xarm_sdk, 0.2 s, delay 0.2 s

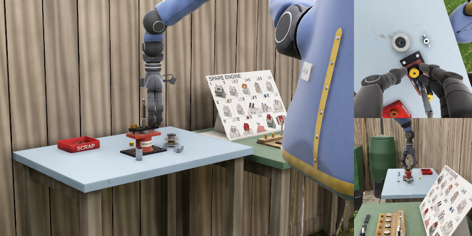R 352 -858 915, 0 5 -100, 9 99 5, 29, tips 0 -26 176, 15 25 177, -15 27 178. Base. Camera 773 1176 1322, -24 -95 -19, -97 24 1
arm.set_servo_cartesian([352.5, -858.3, 914.8, 177.1, -0.2, 174.9])
arm.set_gripper_position(161)
arm.move_thumb(0.0, -25.7, 176.0)
arm.move_index(15.2, 24.6, 177.2)
arm.move_middle(-15.2, 26.7, 177.8)
base.move(0.0, 0.0, 0.0)

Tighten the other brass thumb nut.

arm.set_servo_cartesian([351.9, -857.8, 939.1, 177.1, -0.3, 175.8])
arm.set_gripper_position(156)
arm.move_thumb(0.0, -25.8, 175.8)
arm.move_index(15.2, 24.7, 177.9)
arm.move_middle(-15.2, 24.9, 177.7)
base.move(0.1, -0.1, 0.0)
